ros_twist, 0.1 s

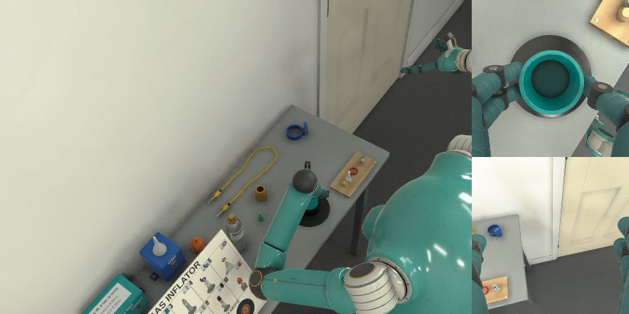R 306 -492 394, 85 -19 -49, -20 -98 4, 126, tips 0 -75 146, 12 74 147, -12 74 147. L 424 -50 94, 19 -36 -91, -89 -46 -1, 53, tips 0 37 146, 12 -33 147, -12 -33 147. Base. Camera -132 773 1637, 44 -42 -80, -78 -61 -11

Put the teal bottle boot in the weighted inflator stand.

right_twist: {linear: {x: 0.000, y: 0.000, z: 0.000}, angular: {x: 0.00, y: 0.00, z: 0.00}}
right_gripper: {position: 0.126}
right_thumb: {thumb_x: 0.000, thumb_y: 0.000, thumb_z: 0.000}
right_index: {index_x: 0.000, index_y: 0.000, index_z: 0.000}
right_middle: {middle_x: 0.000, middle_y: 0.000, middle_z: 0.000}
left_twist: {linear: {x: 0.001, y: -0.004, z: -0.026}, angular: {x: 0.00, y: 0.00, z: 0.00}}
left_gripper: {position: 0.038}
left_thumb: {thumb_x: 0.000, thumb_y: 0.000, thumb_z: 0.000}
left_index: {index_x: 0.000, index_y: 0.000, index_z: 0.000}
left_middle: {middle_x: 0.000, middle_y: 0.000, middle_z: 0.000}
cmd_vel: {linear: {x: 0.000, y: 0.000}, angular: {z: 0.00}}
